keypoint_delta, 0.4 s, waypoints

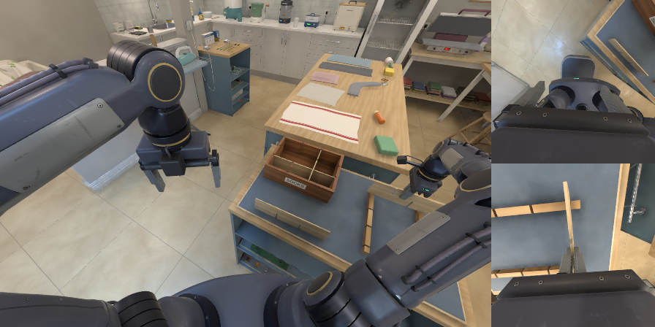R 605 581 377, 0 100 0, 49 0 87, 3. L -123 310 233, 0 100 0, 100 0 9, 110. Base. Camera 666, 0 73 68, 100 0 0

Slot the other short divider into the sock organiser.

R462421520500501507501501496 L500500500500500500500500500 B500500500
